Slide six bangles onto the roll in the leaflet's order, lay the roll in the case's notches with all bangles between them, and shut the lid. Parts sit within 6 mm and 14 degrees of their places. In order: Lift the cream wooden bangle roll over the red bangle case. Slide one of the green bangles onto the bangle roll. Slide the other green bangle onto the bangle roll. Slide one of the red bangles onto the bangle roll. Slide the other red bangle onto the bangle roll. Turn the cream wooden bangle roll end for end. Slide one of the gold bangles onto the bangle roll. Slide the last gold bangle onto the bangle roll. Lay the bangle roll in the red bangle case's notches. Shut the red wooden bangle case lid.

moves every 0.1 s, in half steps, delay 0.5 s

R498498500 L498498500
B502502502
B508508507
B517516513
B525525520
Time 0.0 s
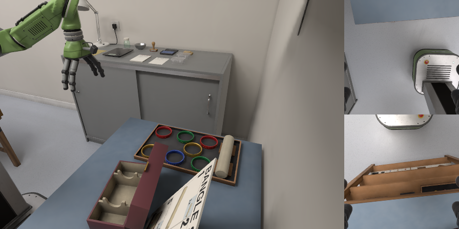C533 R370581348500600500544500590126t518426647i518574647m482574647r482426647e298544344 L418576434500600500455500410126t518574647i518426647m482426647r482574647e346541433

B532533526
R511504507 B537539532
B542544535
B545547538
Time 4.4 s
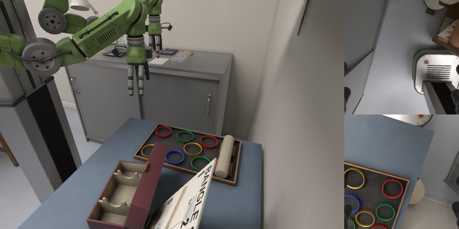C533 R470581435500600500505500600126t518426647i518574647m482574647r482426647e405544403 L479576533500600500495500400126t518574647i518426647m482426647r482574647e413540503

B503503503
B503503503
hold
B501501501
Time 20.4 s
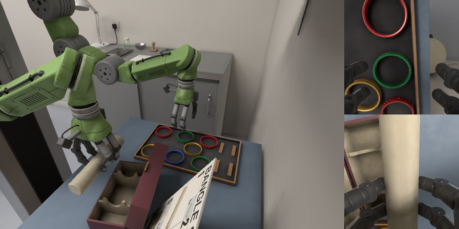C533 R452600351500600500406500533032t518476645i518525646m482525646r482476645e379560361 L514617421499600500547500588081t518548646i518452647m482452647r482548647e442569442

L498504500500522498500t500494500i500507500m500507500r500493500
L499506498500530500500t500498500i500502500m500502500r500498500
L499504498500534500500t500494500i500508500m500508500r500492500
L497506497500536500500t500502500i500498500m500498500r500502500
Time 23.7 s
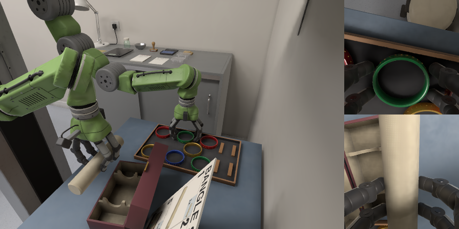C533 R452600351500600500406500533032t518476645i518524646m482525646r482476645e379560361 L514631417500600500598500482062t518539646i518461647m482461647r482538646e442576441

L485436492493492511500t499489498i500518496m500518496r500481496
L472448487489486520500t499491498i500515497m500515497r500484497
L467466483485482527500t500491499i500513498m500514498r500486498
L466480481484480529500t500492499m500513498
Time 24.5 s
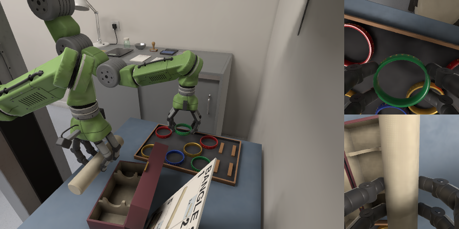C533 R452600351500600500406500533032t518476645i518524646m482525646r482476645e379560361 L510619415491599494599508489055t518536646i518465646m482464646r482536646e443571441

L464488480484480529500
L463488482482480529500
L463488482482478529500
L463488482482478529500
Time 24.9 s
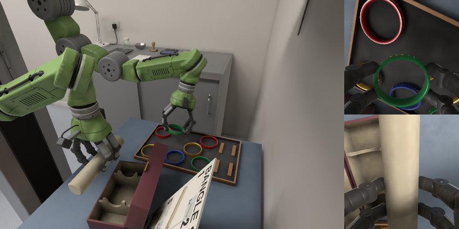C533 R452600351500600500406500533032t518476645i518524646m482525646r482476645e379560361 L503616410474594480596527502056t519536646i518465646m482464646r482536646e445566443

L464488480482480529500
L463488482482480529500
L464488480484480529500
L462488480484480529500
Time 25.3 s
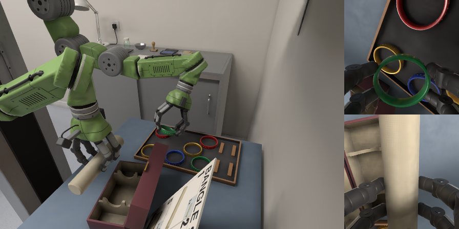C533 R452600351500600500406500533032t518476645i518524646m482525646r482476645e379560361 L495613405458583462586549513056t519536646i518465646m482464646r482536646e445561445

L461490482482480529500
L461490482483480527500
L461490482483480527500
L462488480482480529500
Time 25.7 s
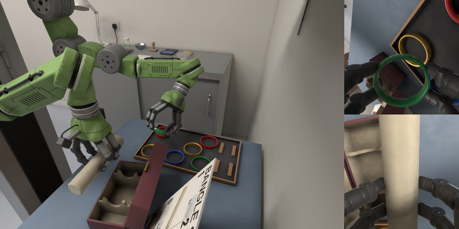C533 R452600351500600500406500533032t518476645i518524646m482525646r482476645e379560361 L488611401451570448574565517056t519536646i518465646m482464646r482536646e444560447

L462490480484480529500
L462490480484480529500t500491498r500484497
L462490480482480529500
L462490480483480527500
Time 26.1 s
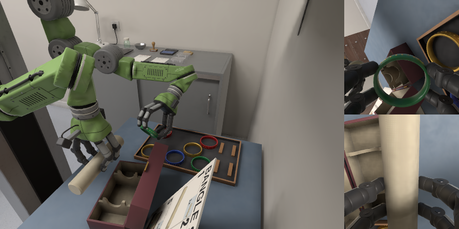C533 R452600351500600500406500533032t518476645i518524646m482525646r482476645e379560361 L479608396447550431554582518056t519536646i518465646m482464646r482536646e437561450

L460490479483480527500
L460490479482480529500
L465492475482480529500
L474496471483480527500
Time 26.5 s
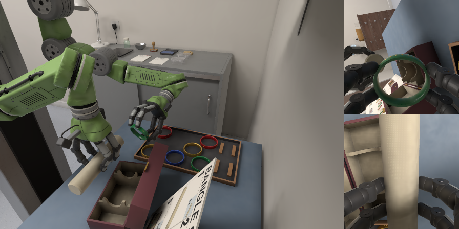C533 R452600351500600500406500533032t518476645i518524646m482525646r482476645e379560361 L472605391450531419533593515055t519536646i518465646m482464646r482536646e430564452

L482500473486482521500
L486502480490488516500
L492500490494494509500
hold
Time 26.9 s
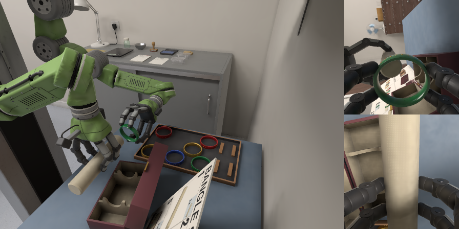C533 R452600351500600500406500533032t518476645i518524646m482525646r482476645e379560361 L465603386459511410513599507055t519536646i518464646m482464646r482536646e419567453

hold
L488496474
L478496449
L473500435
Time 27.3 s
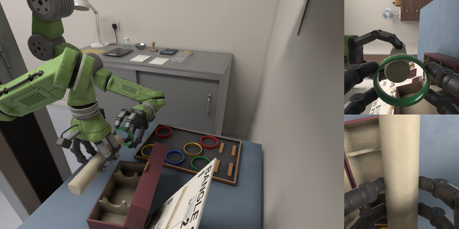C533 R452600351500600500406500533032t518476645i518524646m482525646r482476645e379560361 L462603381467500406500600500055t519536646i518465646m482464646r482536646e415570453

L476502438
L482502450502498500500
L486500466t499493499i501510498m501510498r501488498
L492500483t500498500i500504500m500504500r500496500
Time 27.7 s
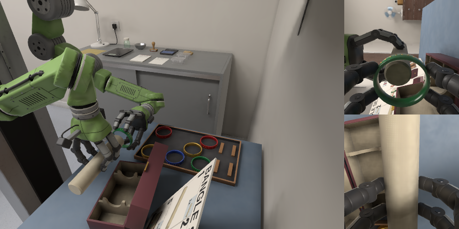C533 R452600351500600500406500533032t518476645i518524646m482525646r482476645e379560361 L460603376467499406500600499055t519536646i518464646m482464646r482536646e413570452

Lt500501500i500499500m500499500r500501500
Lt500501500i500499500m500499500r500501500
Lt500502500i500498500m500498500r500502500
Rt500529488m500456475 Lt500502500i500498500m500498500r500502500
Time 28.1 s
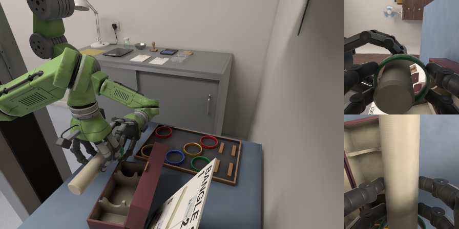C533 R452600351500600500406500533032t518476645i518524646m482525646r482476645e379560361 L457603366467500406499600500055t519536646i518464646m482464646r482536646e412571450

Lt500506500i500494500m500494500r500506500
Lt500509500i500490500m500491500r500509500
Li500492500
hold
Li500498500
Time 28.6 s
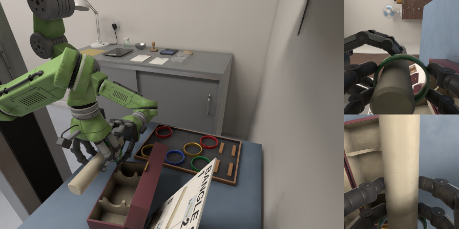C533 R452600351500600500406500533032t518476645i518524646m482525646r482476645e379560361 L457603365467500405500600500060t519538646i518462646m482462646r482539646e412571450

Rt500528488i500457475m500457476r500540480
L499500506
L507502529
R498498501500502500500 L519502556
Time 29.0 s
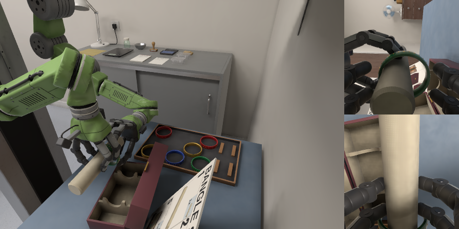C533 R452600351500600500406500533032t518476646i518524646m482524646r482476645e379560361 L457603365467500405500600500077t519547646i518454647m482454647r482547647e412571450

R498498501500518500500 L527502581500500498500
R498498501500536500500 L535500589503502497500t500498500i500502500m500501500r500498500
R498498500500548500500 L547498568513504491500t500495500i500506500m500506500r500494500
R500498500500554500500 L555496537523506483500t500498500i500502500m500501500r500498500
R500500500500562500500 L557496512530506479500
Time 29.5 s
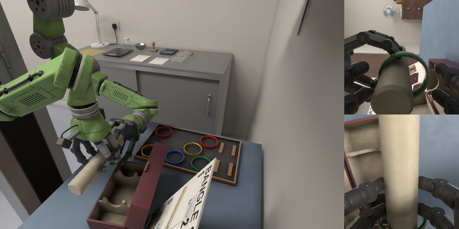C533 R452600351500600500406500533032t518476646i518524645m482524646r482476645e379560361 L458604369468500405500600500079t519547646i518453647m482453646r482548646e412571451

R498500500500570500500 L557496502530506479500
R496498499500580500500e500500500 L556496500532506479500m500499500
R498498501500590500500 L554496499533504477500i500499500
R498498501500598500500e500498500 L554496499533504477500
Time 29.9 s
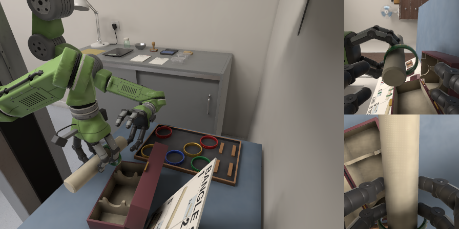C533 R452600351500600500415500553032t518476646i518524645m482524646r482476645e379562361 L465604383467504406502600504075t519546646i518454647m482454646r482546646e416570453

R498498501500604500500e500498500 L554498499533504477500
R498498500500608500500e498496500 L554496497531506477500
R498500500500610500500 L554498497531504477500
R498498500500610500500e502500500 L553496495533504477500
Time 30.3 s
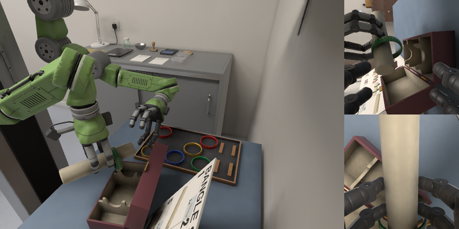C533 R452600351500600500459500591032t518476646i518524645m482524646r482476645e380564361 L479604385465532412519594527074t519545646i518455647m482455646r482545646e427565451

R498498500500608500500e498494500 L551500494533504477500
R498498501500602500500 L548502489533504477500
R496500501500594500500e502500500 L545506487533504477500
R498498500500586500500e498494500 L540510481531504477500
